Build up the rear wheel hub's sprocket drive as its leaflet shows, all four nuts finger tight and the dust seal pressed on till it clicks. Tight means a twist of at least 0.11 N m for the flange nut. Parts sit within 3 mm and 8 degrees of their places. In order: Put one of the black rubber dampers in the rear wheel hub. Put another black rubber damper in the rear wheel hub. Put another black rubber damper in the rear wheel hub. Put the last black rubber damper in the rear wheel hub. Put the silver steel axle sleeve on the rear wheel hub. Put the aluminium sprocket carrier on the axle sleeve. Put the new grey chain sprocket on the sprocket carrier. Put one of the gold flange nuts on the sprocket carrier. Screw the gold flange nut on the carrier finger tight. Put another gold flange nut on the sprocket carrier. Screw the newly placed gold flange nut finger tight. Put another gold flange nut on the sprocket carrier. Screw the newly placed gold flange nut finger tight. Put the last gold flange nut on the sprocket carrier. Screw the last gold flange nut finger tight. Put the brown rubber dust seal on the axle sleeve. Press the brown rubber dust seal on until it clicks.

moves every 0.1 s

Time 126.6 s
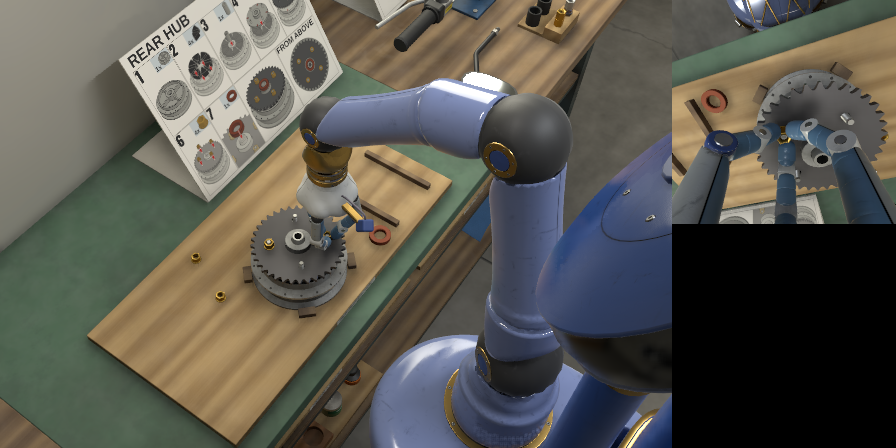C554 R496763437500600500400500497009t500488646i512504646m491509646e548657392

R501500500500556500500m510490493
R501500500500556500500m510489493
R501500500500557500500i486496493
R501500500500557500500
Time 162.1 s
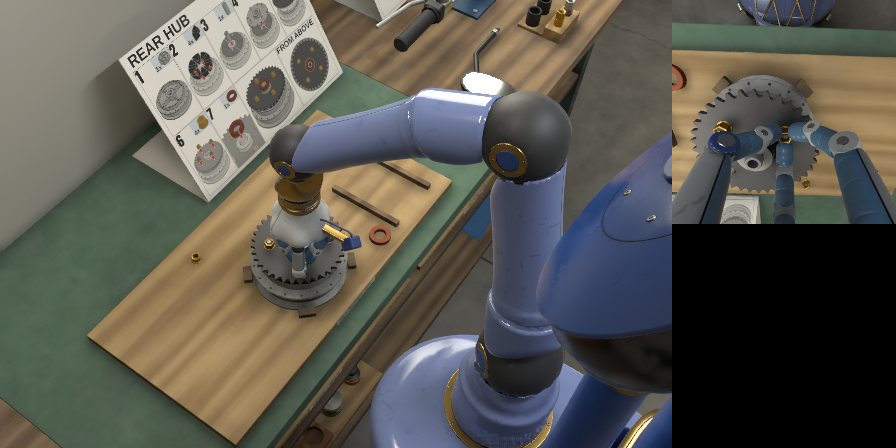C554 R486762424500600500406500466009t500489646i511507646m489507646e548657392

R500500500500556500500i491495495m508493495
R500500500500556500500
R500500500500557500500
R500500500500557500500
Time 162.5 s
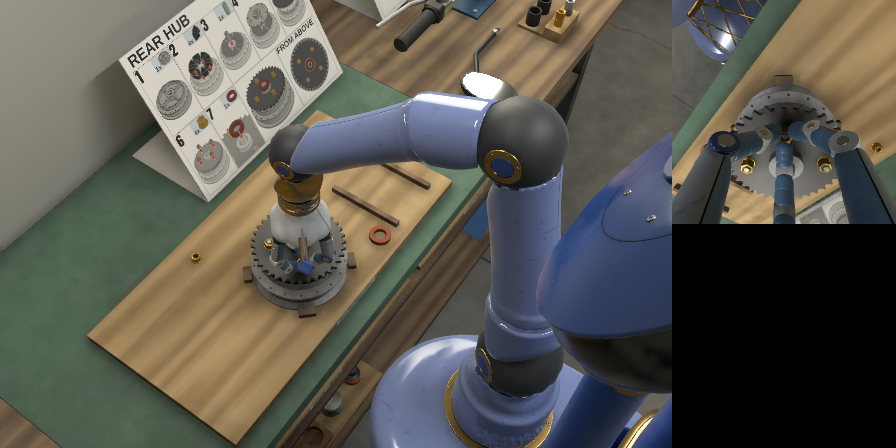C554 R486762424501600500413501550009t500489646i512507646m489507646e546657390

R500500500500556500500
R500500500500556500500
R500500500500557500500e500500500
R500500500500557500500
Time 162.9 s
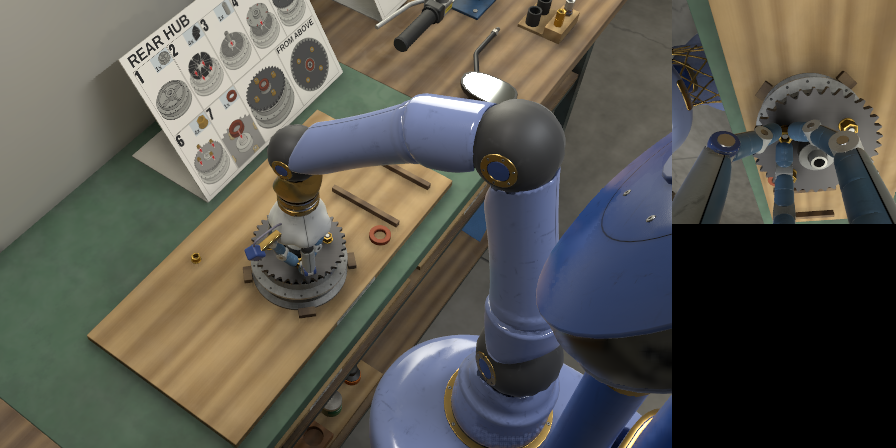C554 R486762424501600500481501598009t500489646i512507646m489507646e546657389

R500500501500557500500
R499500500501556500500
R500500500501556500500
R500500501500557500500
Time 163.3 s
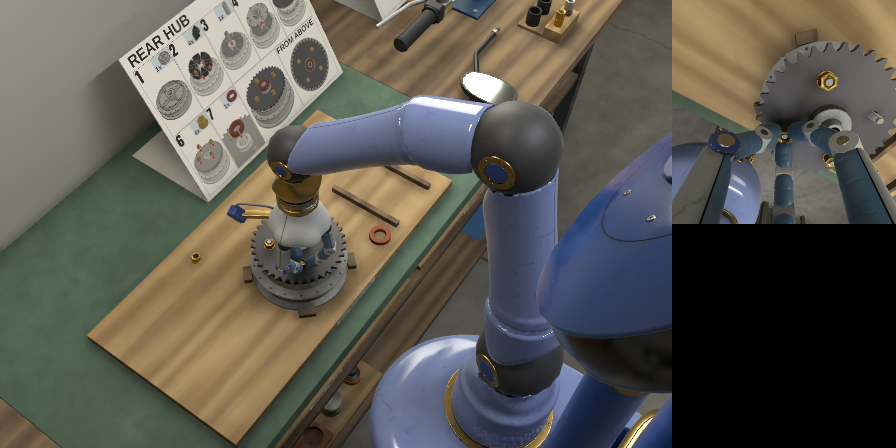C554 R486762424501600500563500578009t500488647i512506646m489506646e545657388

R500500501500556500500
R500500501501556500500
R500500501501556500500
R500500501500552500500
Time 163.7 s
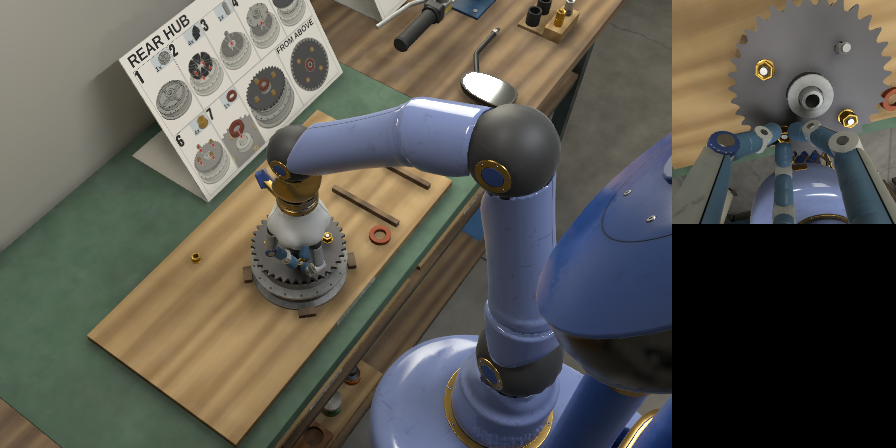C554 R486763424501600500600499503009t500488647i511506646m488506646e544657387

R500500501500533500500
hold
R500500500500502500500
hold
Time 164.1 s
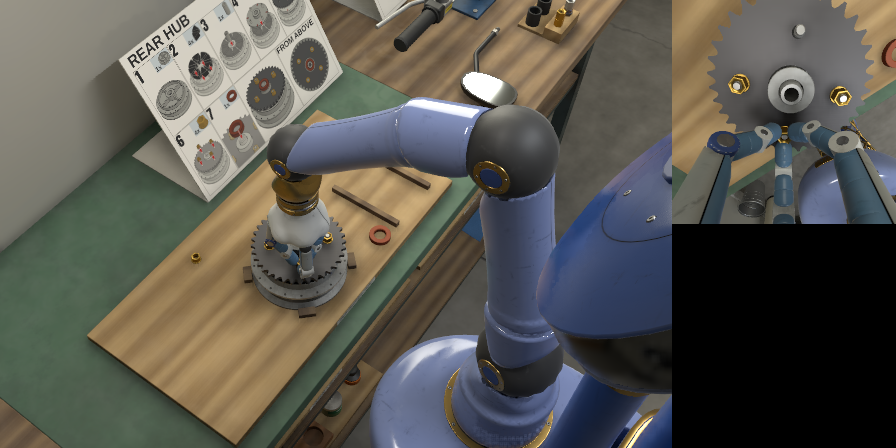C554 R486763424500600500596499474009t500488646i511507646m488506646e544657387

Rt500506497i493497497m507496496
Rt500504498i496498498m504497498
R501499500500498500500t500501499i499499499m502499499
R501498500500493500500t500499500i501500500m499500500
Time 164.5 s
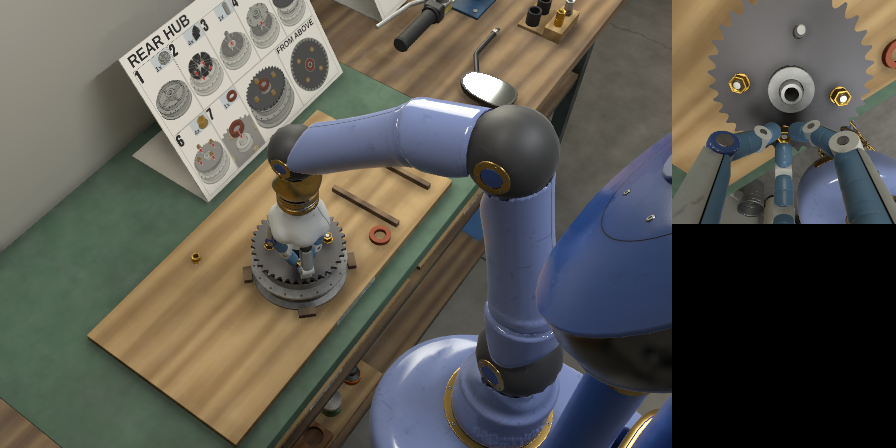C554 R486762424500600500597500476011t500487647i512507646m488506646e544657387

R501498500500473500500t500499500
R501498500500453500500t500499500i501501500m499501500
R500498500500445500500t500498500i502501500m498502500
R500499500500443500500t500498500i503502500m498502500
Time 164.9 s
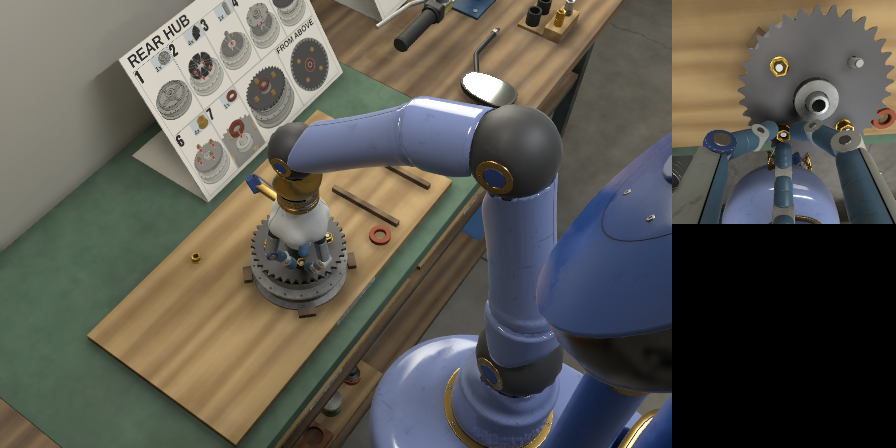C554 R486762424500600500594500534015t500485647i513508646m486507646e544657387

R500500500500443500500t500498499i502501500e503501505
R500500500500443500500t500498499
R501500501500443500500
R500500500499443500500t500499500
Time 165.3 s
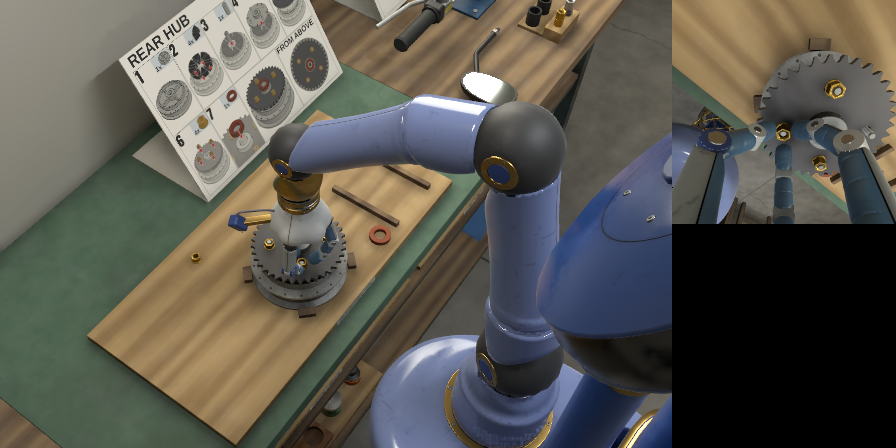C554 R486762424500600500524500597019t500482646i515509646m484509646e546657388

R500500500499444500500i501500500
R500500500500443500500
R500500500500443500500
R500500500500443500500
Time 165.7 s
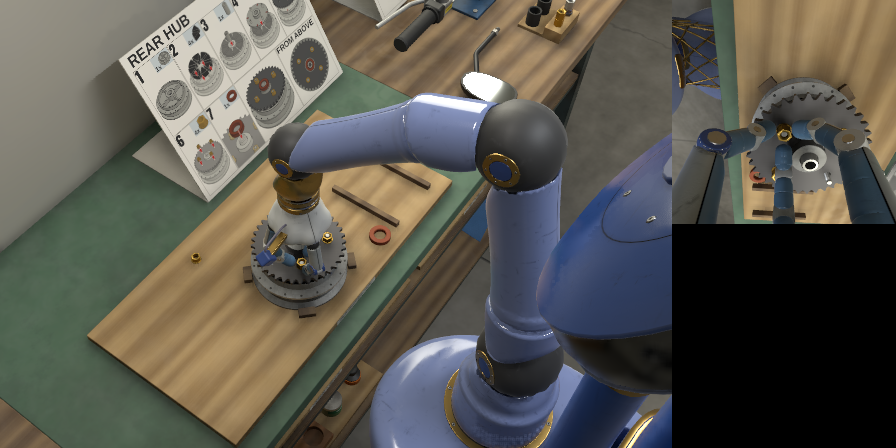C554 R486762424500600500441500580020t500482646i516509646m484509646e546657389

R500500500500443500500
R500499500500444500500e503501506
R500500500500443500500
R500500501500444500500
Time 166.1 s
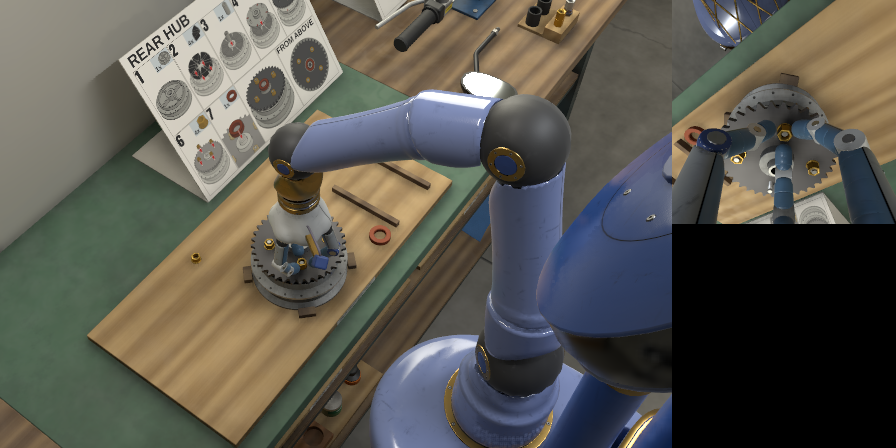C554 R486762424500600500400500506020t500482646i516509646m484509646e547657391

R500500500500443499500
R500500500500443499500
R500500500500443500500
R500500499499443500500
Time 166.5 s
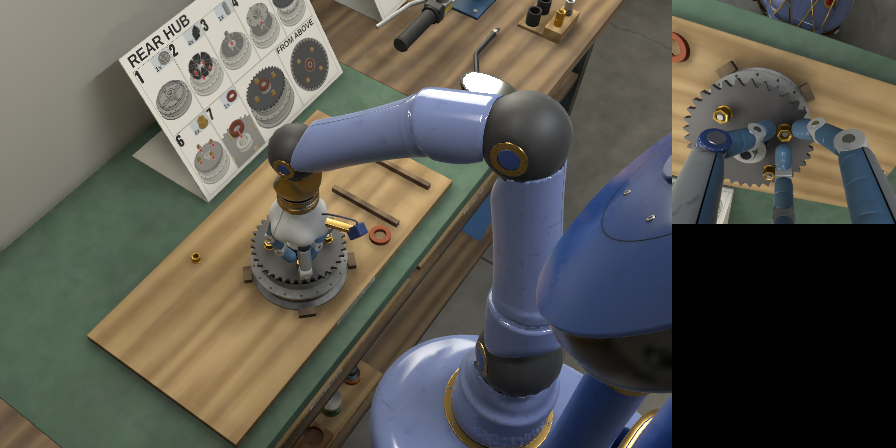C554 R486762424500600500431500428020t500482646i516509646m484509646e548658393

R500500500499443500500e505502510
R500501501500443500500
R501501500500443500500
R501502499500447500500e507503512
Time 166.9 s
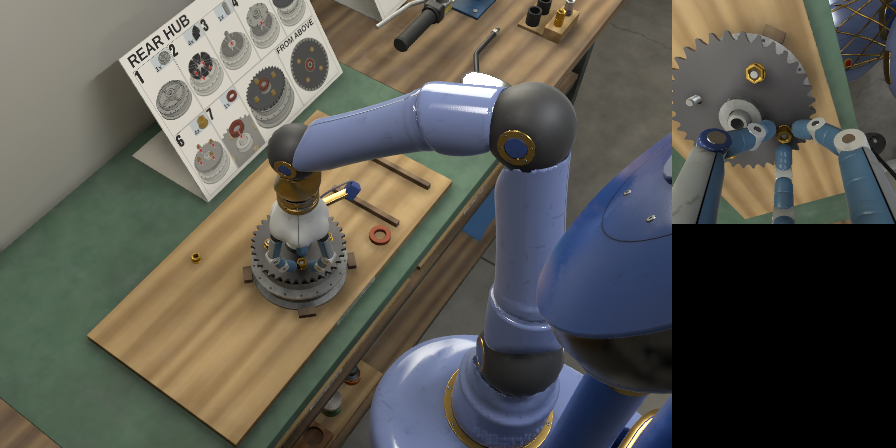C554 R486762424501600500511499401020t500482646i516509646m484509646e550659397

R500501500500468500500
R500500500500489500500
hold
hold
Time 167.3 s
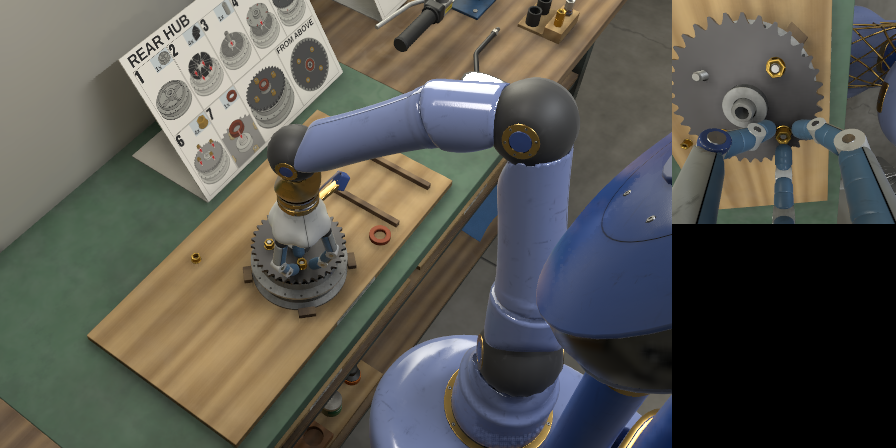C554 R486762424501600500530499404020t500482646i516509646m484509646e551659399

R500500500500504500500t500502500i498500500m502499500
R500500500500511500500t500504500i497498500m504498500
R501500500500529500500t500504500
R501500500500547500500t500504500i497498500m504498500
